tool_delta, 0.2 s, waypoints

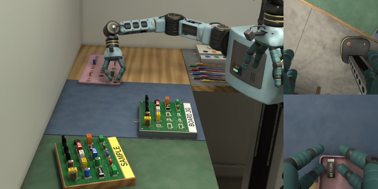R -90 717 1800, 11 86 -51, -99 12 -2, 21, tips 19 -18 131, 19 19 131, -19 18 131, -19 -18 131. L 355 400 1084, 0 100 0, -44 0 90, 112, tips 19 66 131, 19 -66 131, -19 -66 131, -19 66 131. Base. Camera 755, 2 40 91, 100 -5 0

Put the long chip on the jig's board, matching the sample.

R497500505t500501500i500500500m500500500r500500500 L500500500500500500500 B500500500
